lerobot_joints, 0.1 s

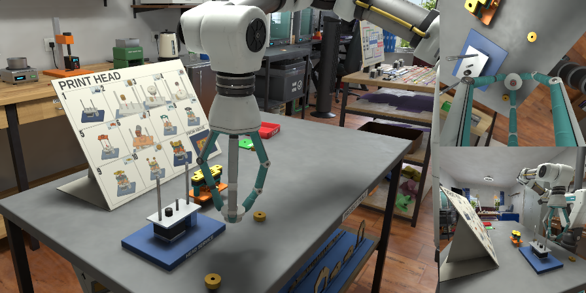R joints 121 -2 -103 98 -66 74 83, 344 185 85, 1 0 -100, -98 -18 -1, 36, tips 0 -24 199, 21 12 199, -21 13 199. Torso joints 278. Base. Camera -46 624 415, 65 -68 -34, -72 -69 0
{"j1.pos": 121.4, "j2.pos": -2.2, "j3.pos": -103.3, "j4.pos": 98.2, "j5.pos": -66.1, "j6.pos": 73.7, "j7.pos": 83.3, "grip.pos": 20, "thumb_x.pos": 0.0, "thumb_y.pos": -23.8, "thumb_z.pos": 199.4, "index_x.pos": 21.3, "index_y.pos": 11.9, "index_z.pos": 199.2, "middle_x.pos": -21.0, "middle_y.pos": 13.0, "middle_z.pos": 199.2, "t1.pos": 277.6, "forward.pos": 0.0, "left.pos": 0.0, "turn_left.pos": 0.0}

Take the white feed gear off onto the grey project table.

{"j1.pos": 119.0, "j2.pos": -3.0, "j3.pos": -106.0, "j4.pos": 101.8, "j5.pos": -69.5, "j6.pos": 69.7, "j7.pos": 87.1, "grip.pos": 12, "thumb_x.pos": 0.0, "thumb_y.pos": -16.8, "thumb_z.pos": 197.4, "index_x.pos": 11.3, "index_y.pos": 4.9, "index_z.pos": 196.2, "middle_x.pos": -12.0, "middle_y.pos": 8.0, "middle_z.pos": 196.2, "t1.pos": 277.6, "forward.pos": 0.0, "left.pos": -0.1, "turn_left.pos": 0.0}
